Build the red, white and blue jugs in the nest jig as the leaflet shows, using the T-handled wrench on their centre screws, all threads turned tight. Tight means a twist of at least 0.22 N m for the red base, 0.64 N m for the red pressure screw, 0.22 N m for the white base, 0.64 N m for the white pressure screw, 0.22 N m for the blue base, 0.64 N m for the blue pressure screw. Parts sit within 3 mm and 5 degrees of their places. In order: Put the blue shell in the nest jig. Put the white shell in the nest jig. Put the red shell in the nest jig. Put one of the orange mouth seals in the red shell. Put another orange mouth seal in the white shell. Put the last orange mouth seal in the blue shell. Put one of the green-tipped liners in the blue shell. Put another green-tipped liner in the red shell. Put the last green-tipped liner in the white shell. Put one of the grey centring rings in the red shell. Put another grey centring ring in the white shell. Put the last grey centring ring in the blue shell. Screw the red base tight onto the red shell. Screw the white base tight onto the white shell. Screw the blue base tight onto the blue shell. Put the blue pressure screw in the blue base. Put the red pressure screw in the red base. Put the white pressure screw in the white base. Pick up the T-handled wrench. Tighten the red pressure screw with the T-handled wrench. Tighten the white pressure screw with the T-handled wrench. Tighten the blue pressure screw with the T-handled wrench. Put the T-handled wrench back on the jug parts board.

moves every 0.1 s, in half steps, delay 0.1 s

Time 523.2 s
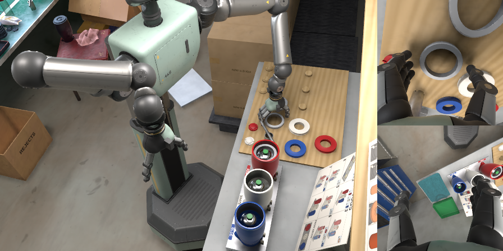C550 R457735412500600500564500577126t500425645i523574647m500574647r477574647e384654433 L566873559500600500599500515112t500566645i523436647m500436646r477437647e568740605

L498510499
hold
L497500501
hold
hold
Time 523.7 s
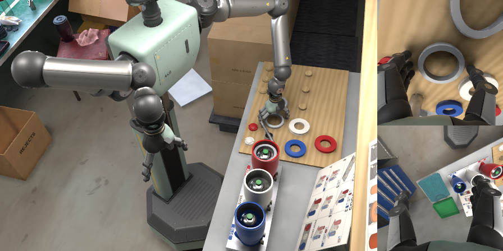C550 R457735412500600500564500577126t500425645i523574647m500574647r477574647e384654433 L565874559500600500599500515112t500566645i523436647m500436646r477437647e568741605

hold
L499500502t500495500i500503500m500504500r500503500
L499502502t500491500i500506500m500507500r500507500
L499502502t500489500i500509500m500510500r500510500
Lt500490500i500510500m500511500r500511500
Lt500493500i500511500m500512500r500511500
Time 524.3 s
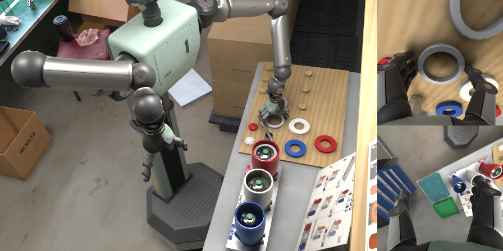C550 R457735412500600500564500577126t500425645i523574647m500574647r477574647e384654433 L566875560500600500599500515096t500558645i523443647m500444646r477444647e568742605

Lt500506500i500511500m500500501r500510500
Li500504500m500499500r500499500
Li500504500r500498500
Lt500494501i500501500m500503500r500501500
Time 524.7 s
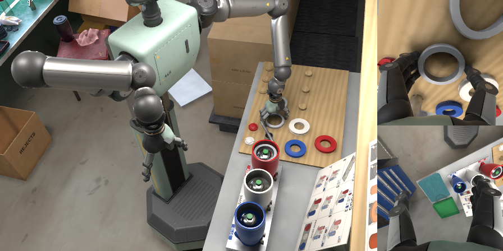C550 R457735412500600500564500577126t500425645i523574647m500574647r477574647e384654433 L566875560500600500599500515099t500562645i523453647m500445647r477451647e568742605

Lt500487501i500504500m500507501r500506500
Lt500493500i500501500m500502500r500501500
Lr500501500
Lt500491500i500504500m500504500r500503500
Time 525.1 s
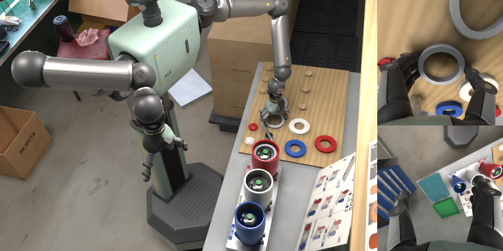C550 R457735412500600500564500577126t500425645i523574647m500574647r477574647e384654433 L566875560500600500599500515094t500558645i523453647m500447647r477451647e568742605

Lt500486501i500507500m500507501r500507500
Lt500483501i500509500m500509501r500509500
hold
Lt500483500i500510499m500510500r500509500
hold
L497496501
L497484501
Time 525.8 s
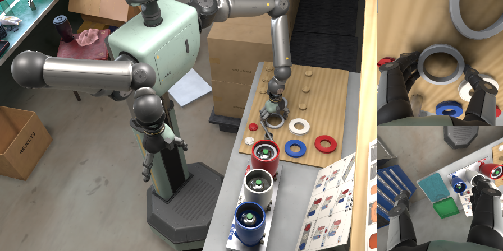C550 R457735412500600500564500577126t500425645i523574647m500574647r477574647e384654433 L566875560500600500599500515091t500557645i523454646m500447647r477452647e568741605

L498464499e503476509
L498436499
L499412497
L498394493
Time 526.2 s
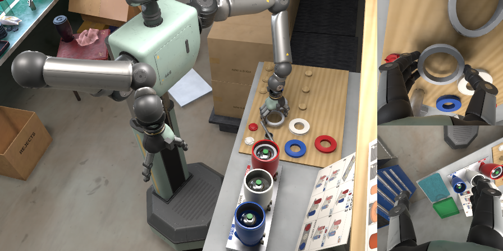C550 R457735412500600500564500577126t500425645i523574647m500574647r477574647e384654433 L566864559500600500599500515091t500557645i523454646m500447647r477452647e567734611

L497388484
L496396473
L494410458
L492428434e525480453
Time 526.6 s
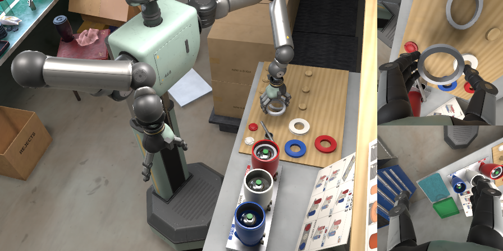C550 R456735412500600500564500577126t500425645i523574647m500574647r477574647e384654433 L565842555501600500599499515091t500557645i523454646m500447647r477452647e566726615

L487440414e537480424
L485444403
L480442397
L476444396
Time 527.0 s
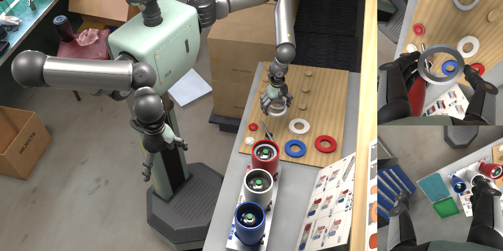C550 R457735412500600500564500577126t500425645i523574647m500574647r477574647e384654432 L562829536500600500599500515091t500557645i523454646m500447647r477452647e573723598

L476448396
Re503502499 L478456392e516478385
Re504502499 L478466390e507466378
L480478393e498466380
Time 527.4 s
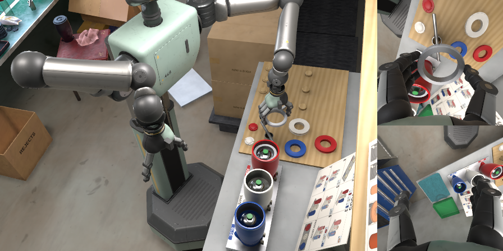C550 R456735412500600500564500577126t500425645i523574647m500574647r477574647e384654433 L557819512500600500599500515091t500557645i523454646m500447647r477452647e577717573

L480488397500502500500
L483498415
L487504437
L492502460
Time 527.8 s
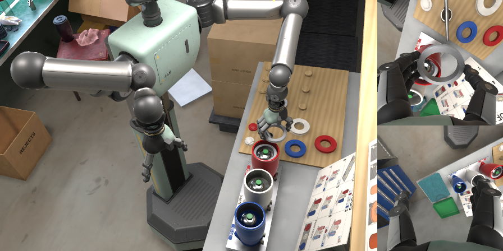C550 R456735411500600500564500577126t500425645i523574647m500574647r477574647e384654432 L554817492500600501599500514091t500557645i523454646m500447647r477452647e574716554

L495500477
L496500492
L498500499
hold
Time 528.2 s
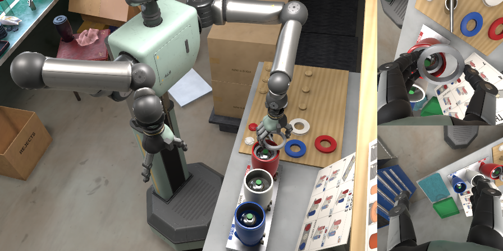C550 R456735412500600500564500577126t500425645i523574647m500574647r477574647e384654432 L552817487500600500599500514091t500557645i523454646m500447647r477452647e573717550

hold
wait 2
L500498506
hold
hold
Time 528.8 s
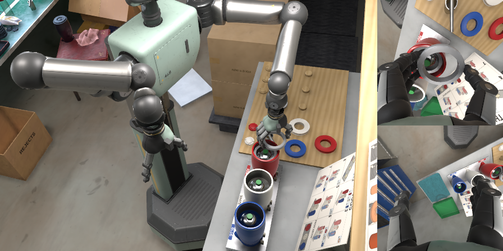C550 R456735411500600500564500577126t500425645i523574647m500574647r477574647e384654432 L553817487500600500599500514091t500557645i523454646m500447647r477452647e573717551

hold
B500499498
B502496488
B506490470
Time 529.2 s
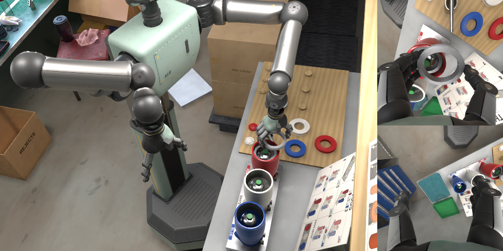C550 R455735411500600500565500576126t500425645i523574647m500574647r477574647e382654432 L552817485500600500599500513091t500557645i523454646m500447647r477452647e573717548

B508484454
B509482446
B509482447
B508485457
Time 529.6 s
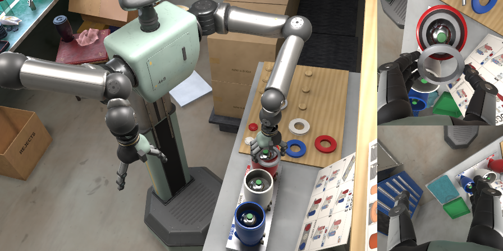C550 R433735401500600501576500565126t500425645i523574647m500574647r477574647e365654434 L540818460500600500600500498091t500557645i523454646m500447647r477452647e571717520

L501498509 B505491475
hold
hold
hold
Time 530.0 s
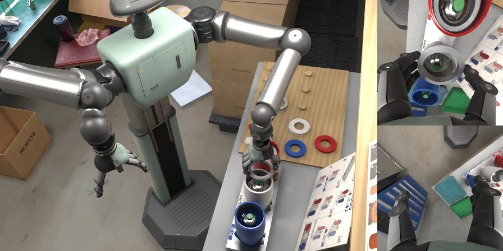C550 R426735400500600500578500562126t500425645i523574647m500574647r477574647e359654435 L536817454500600500600500494091t500557645i523454646m500447647r477452647e570717513

hold
hold
hold
hold
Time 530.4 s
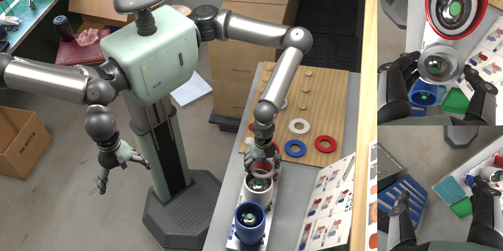C550 R427735399500600500578500562126t500425645i523574647m500574647r477574647e360654435 L536818454500600500600500494091t500557645i523454646m500447647r477452647e570717512

hold
hold
hold
L497502491
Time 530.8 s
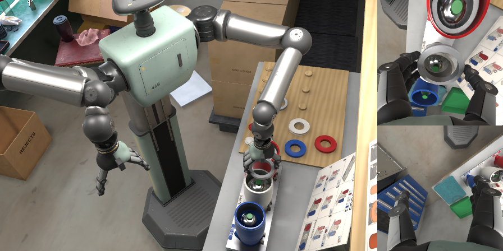C550 R427735400500600500578500562126t500425645i523574647m500574647r477574647e359654435 L536817454500600500600500494091t500557645i523454646m500447647r477452647e570717512

L489506475
L484510465
L481514460
L486514472
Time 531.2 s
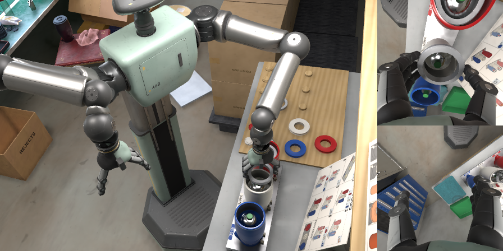C550 R426735399500600500578500562126t500425645i523574647m500574647r477574647e360654435 L533820447500600500600500494091t500557645i523454646m500447647r477452647e566719505

L494510487
L500506500
hold
hold
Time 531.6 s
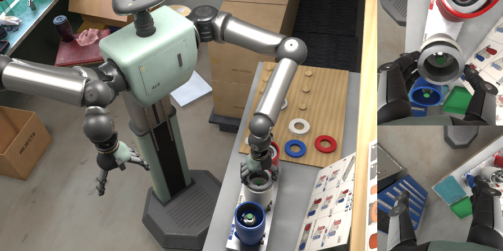C550 R426735400500600500578500562126t500425645i523574647m500574647r477574647e359654435 L533822445500600500600500494091t500557645i523454646m500447647r477452647e564720504

L499498502
hold
hold
L497498501
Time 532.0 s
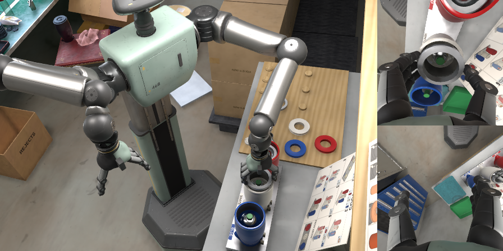C550 R426735399500600500578500562126t500425645i523574647m500574647r477574647e359654435 L533822445500600500600500494091t500557645i523454646m500447647r477452647e564720503

hold
hold
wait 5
L501504504
L500508506
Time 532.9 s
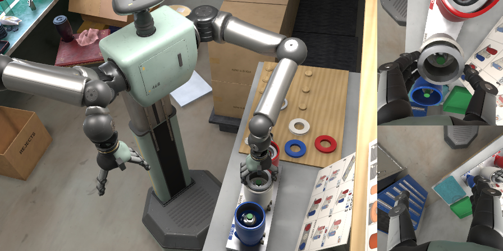C550 R426735400500600500578500562126t500425645i523574647m500574647r477574647e359654435 L532822445500600500600500494091t500557645i523454646m500447647r477452647e564720503

L500508506
L499506504
L499508504
L499506502
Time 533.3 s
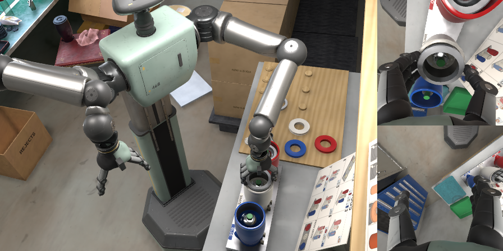C550 R426735400500600500578500562126t500425645i523574647m500574647r477574647e359654435 L532824445500600500600500494091t500557645i523454646m500447647r477452647e564721503

hold
L499498504
hold
L501498503
hold
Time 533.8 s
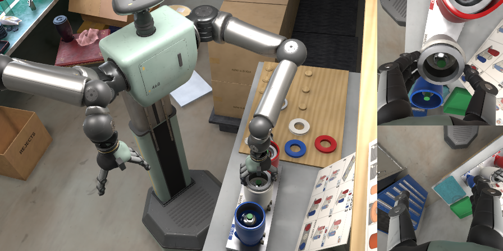C550 R427735400500600500578500562126t500425645i523574647m500574647r477574647e360654435 L532824445500600500600500494091t500557645i523454646m500448647r477452647e564721503

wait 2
L499498502t500490501i500505500m500505500r500505500
Lt500499500i500501500m500501500r500501500
Lt500501500i500499500m500499500r500499500
hold
Lt500501500i500499500m500499500r500499500
Li500499500m500499500r500499500
Lt500504500i500495500m500495500r500495500
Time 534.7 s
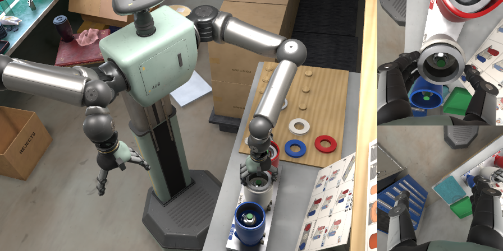C550 R426735400500600500578500562126t500425645i523574647m500574647r477574647e359654435 L532824445500600500600500494096t500559644i523452646m500446646r477450647e564721503

Lt500506500i500489500m500492500r500490500
Lt500504500i500489500
Lt500501500m500497500
Lt500499501m500501500
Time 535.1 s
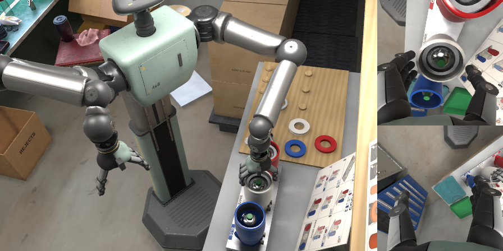C550 R426735400500600500578500562126t500425645i523574647m500574647r477574647e359654435 L532824445500600500600500494107t500563644i523441646m500439647r477441647e564721503

Lt500498501
Lm500501500
Lt500499500
L501498504
hold
L501498504
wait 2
L501488504t500502500i500498500m500499500r500498500
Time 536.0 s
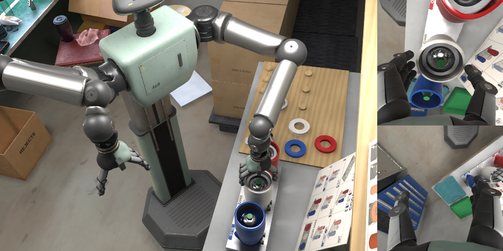C550 R426735400500600500578500562126t500425645i523574647m500574647r477574647e359654435 L532824445500600500600500494104t500561645i523440646m500440646r477440647e564721503

L502478507t500504500i500496500m500496500r500496500
L509476526r500496500
L520480550
L531482581
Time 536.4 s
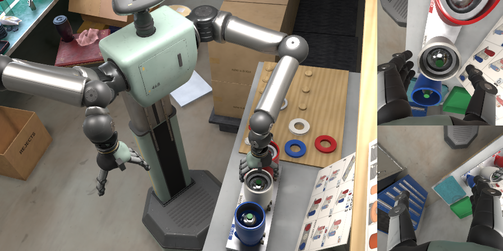C550 R426735399500600500578500562126t500425645i523574647m500574647r477574647e359654435 L534820450501600500600499494111t500565645i523437647m500436647r477437647e568719509

L541484603
L545486615
L546488618e538484617
L546492618
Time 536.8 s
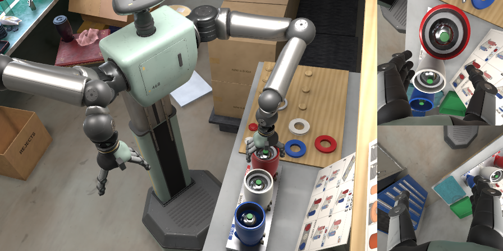C550 R427735400500600500578500562126t500425645i523574647m500574647r477574647e359654435 L544817474500600500600500494112t500566645i523437647m500436647r477436647e577716532

L547494616
L548502618502502501500
L549510616
L546522611
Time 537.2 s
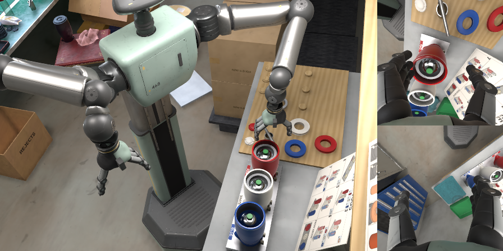C550 R427735400500600500578500562126t500425645i523574647m500574647r477574647e360654435 L555817499500600500600500493112t500566645i523437647m500436647r477436647e579717561

L545536609
L539548609500502500500
L531556606
L525558607
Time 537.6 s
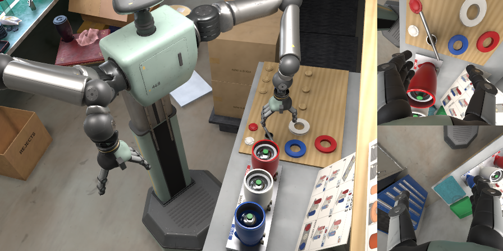C550 R427735400500600500578500562126t500425645i523574647m500574647r477574647e360654435 L564827522500600500600500492112t500566645i523437647m500436647r477436647e573721586

L520558609
L516556608
L515556612
L515554612
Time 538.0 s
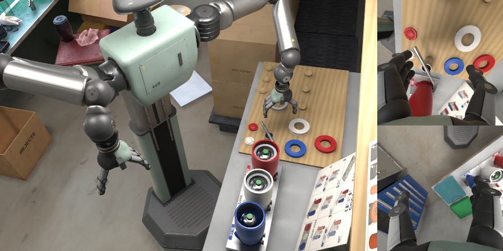C550 R427735400500600500578500562126t500425645i523574647m500574647r477574647e360654435 L569840546500600500600500492112t500566645i523437647m500436647r477436647e563722604

L512552613
L511552611498502499500
L512552609
L511548602e493490510
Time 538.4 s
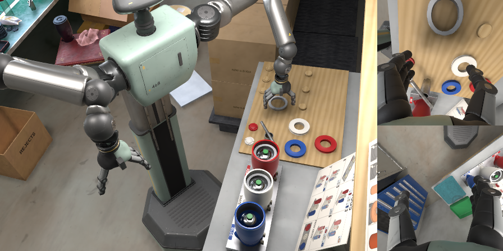C550 R427735400500600500578500562126t500425645i523574647m500574647r477574647e360654435 L572852570500600500600500491112t500566645i523437647m500436647r477436647e556720612

L509542591e502492501
L505534571e508496494
L503528556
L504520535
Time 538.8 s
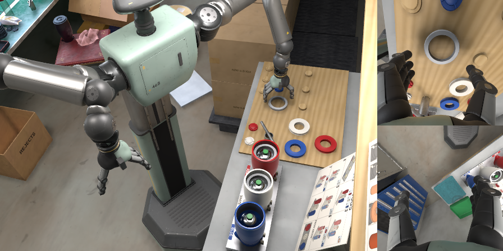C550 R427735400500600500578500562126t500425645i523574647m500574647r477574647e360654435 L574861587500600500600500490112t500566645i523437647m500436647r477436647e556719612

L500512519
L497504510
L497500503
hold
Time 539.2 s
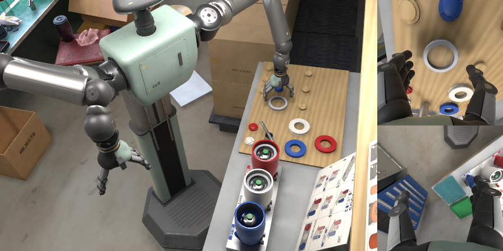C550 R427735400500600500578500562126t500425645i523574647m500574647r477574647e360654435 L574862589500600500600500490112t500566645i523437647m500436647r477436647e557719611

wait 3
L496498499
hold
L496498499
hold
hold
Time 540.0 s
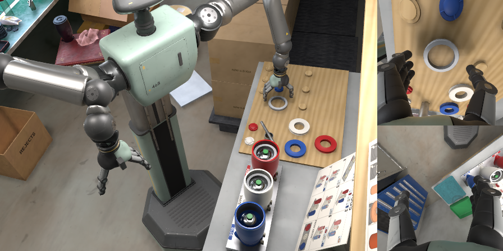C550 R427735400500600500578500562126t500425645i523574647m500574647r477574647e360654435 L574862589500600500600500490112t500566645i523437647m500436647r477436647e557719611

L498508499
L500518500
L499530502
L497538501
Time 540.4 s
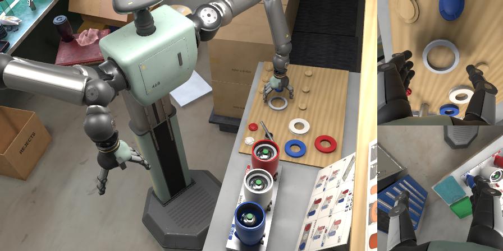C550 R427735400500600500578500562126t500425645i523574647m500574647r477574647e360654435 L574866589500600500600500491112t500566645i523437647m500436647r477436647e560722608

L497538501
L498530499
L497520501
L497510501
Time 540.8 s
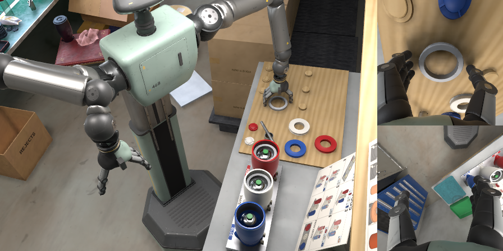C550 R427735400500600500578500562126t500425645i523574647m500574647r477574647e360654435 L574874589500600500600500490112t500566645i523437647m500436647r477436647e563727602

hold
hold
L498498499
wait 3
L497500501t500495500i500504500m500504500r500503500
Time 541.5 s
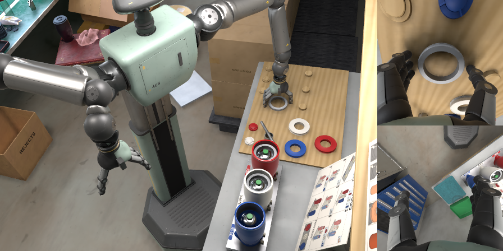C550 R427735400500600500578500562126t500425645i523574647m500574647r477574647e360654435 L574874589500600500600500490112t500566645i523437647m500436647r477436647e563728602

Lt500491500i500507500m500507500r500507500
L497500501t500489500i500510500m500510500r500510500
Lt500490500i500511500m500511500r500511500
Li500511500m500511500r500511500
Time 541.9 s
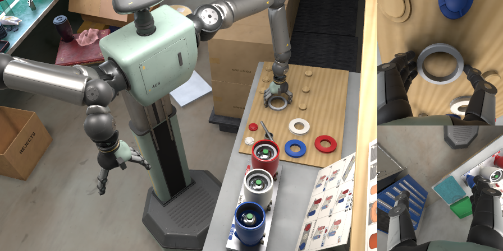C550 R427735400500600500578500562126t500425645i523574647m500574647r477574647e360654435 L574874589500600500600500490094t500556645i523446646m500445646r477446647e564728602

Lt500505500i500500501m500501500r500499500
Lt500500501i500499500m500503500r500499500
Lt500492502i500502501m500504501r500502501
Lt500488502i500505500m500507501r500505501
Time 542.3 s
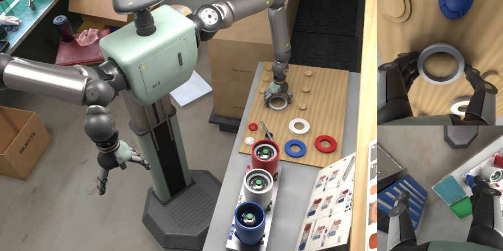C550 R427735400500600500578500562126t500425645i523574647m500574647r477574647e360654435 L574874589500600500600500490094t500558645i523449647m500446646r477448647e564728602

hold
L498498499t500487500i500508500m500513501r500508500
L498490499m500513500
L498478493m500513500r500508499
L496466473t500486500
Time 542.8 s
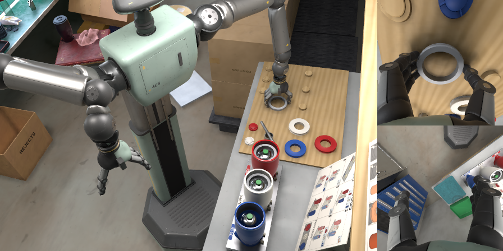C550 R427735400500600500578500562126t500425645i523574647m500574647r477574647e360654435 L574873589500600500600500490091t500556646i523452647m500447647r477451647e563726603

L493456449m500511500r500506500
L491446424
L487438403
L485434395
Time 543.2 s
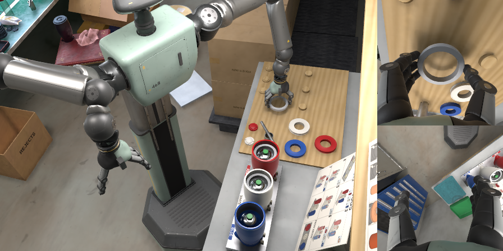C550 R427735400500600500578500562126t500425645i523574647m500574647r477574647e360654435 L573863576500600499600500491091t500557645i523452647m500447646r477451647e561722606

L485432395
L485432396
L483432396
L481430395
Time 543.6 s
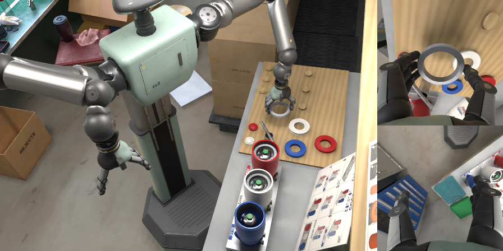C550 R427735400500600500578500562126t500425645i523574647m500574647r477574647e360654435 L570849553500600499600500491091t500557645i523452647m500447646r477451647e563722603

L480428397
L480428399
L475428400502500501500
L471430400
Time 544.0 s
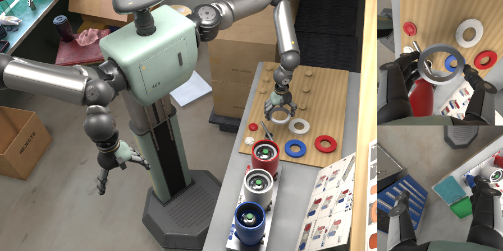C550 R427735400500600500578500562126t500425645i523574647m500574647r477574647e360654435 L566833530500600499600500491091t500557645i523452647m500447646r477451647e570724592

L468432397
L464440396
L460448395e535484383
L457458392e529460362
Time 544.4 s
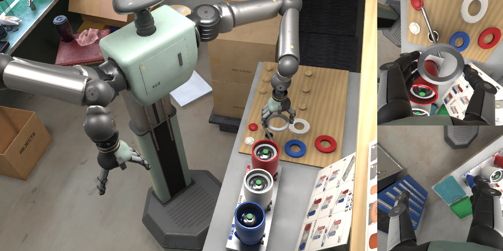C550 R427735400500600500578500562126t500425645i523574647m500574647r477574647e360654435 L558820508500600500600500491091t500557645i523452647m500447646r477451647e577724570

Re503500499 L458466388e519442355
L455476385e503442352
L455482385e490462360
L454490387e479484369
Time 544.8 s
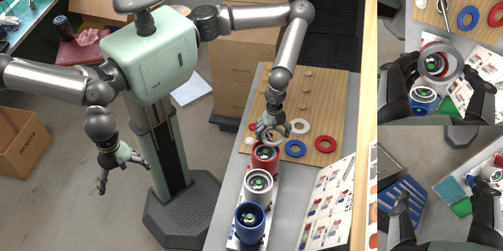C550 R427735400500600500578500562126t500425645i523574647m500574647r477574647e360654435 L549813483500600500600500491091t500557645i523452647m500447646r477451647e578713539

L453496384
L454502387
L452504386e450492381
L453506384e440486384
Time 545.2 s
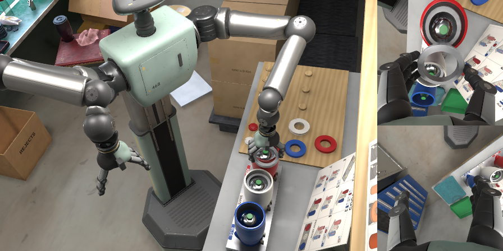C550 R427735400500600500578500562126t500425645i523574647m500574647r477574647e360654435 L539813457500600501600501491091t500557645i523452647m500447646r477451647e570712513

L455508383e430498390
L456512387
L457512390
L459514399
